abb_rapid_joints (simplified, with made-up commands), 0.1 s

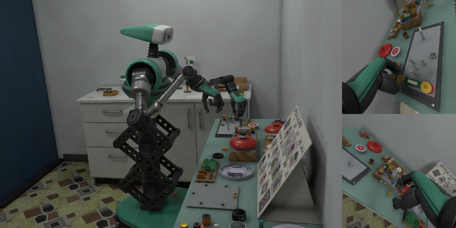R joints 14 52 22 128 59 -98 15, 430 -356 193, 0 0 -100, 100 8 0, 29, tips 15 25 124, 24 69 125, 7 70 126, -10 40 66, -22 39 59. L joints 52 36 -50 104 55 -69 3, 519 59 47, 0 1 -100, -68 74 1, 17, tips 15 -31 124, 24 -63 125, 6 -63 126, -10 -40 65, -21 -39 59. Torso joints 237. Base. Camera 647 -1959 648, -25 93 -28, 97 24 -7
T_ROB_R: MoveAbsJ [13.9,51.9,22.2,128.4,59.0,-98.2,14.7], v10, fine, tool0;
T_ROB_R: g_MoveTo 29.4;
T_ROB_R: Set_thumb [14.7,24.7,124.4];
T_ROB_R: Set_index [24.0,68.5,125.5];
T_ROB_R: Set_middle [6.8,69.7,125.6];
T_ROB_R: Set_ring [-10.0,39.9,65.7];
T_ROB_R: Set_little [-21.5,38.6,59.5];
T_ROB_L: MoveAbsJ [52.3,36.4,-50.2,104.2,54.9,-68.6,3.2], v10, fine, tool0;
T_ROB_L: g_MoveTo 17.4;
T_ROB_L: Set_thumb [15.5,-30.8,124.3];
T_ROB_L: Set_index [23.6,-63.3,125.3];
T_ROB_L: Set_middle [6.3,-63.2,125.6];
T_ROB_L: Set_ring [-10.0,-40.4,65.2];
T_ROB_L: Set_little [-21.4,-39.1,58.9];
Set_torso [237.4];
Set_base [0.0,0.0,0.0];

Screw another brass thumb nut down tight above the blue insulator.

T_ROB_R: MoveAbsJ [13.9,51.8,22.2,128.3,59.0,-98.1,14.6], v10, fine, tool0;
T_ROB_R: g_MoveTo 29.8;
T_ROB_R: Set_thumb [14.3,24.5,124.5];
T_ROB_R: Set_index [23.9,68.3,124.7];
T_ROB_R: Set_middle [6.7,70.1,124.8];
T_ROB_R: Set_ring [-10.1,39.8,65.7];
T_ROB_R: Set_little [-21.4,39.0,59.1];
T_ROB_L: MoveAbsJ [57.5,33.5,-50.7,91.5,77.8,-72.5,-35.8], v600, fine, tool0;
T_ROB_L: g_MoveTo 1.6;
T_ROB_L: Set_thumb [16.8,-43.9,120.5];
T_ROB_L: Set_index [22.9,-56.6,123.6];
T_ROB_L: Set_middle [6.3,-56.4,122.8];
T_ROB_L: Set_ring [-10.0,-40.4,62.2];
T_ROB_L: Set_little [-20.3,-39.0,56.4];
Set_base [-0.1,0.1,0.0];
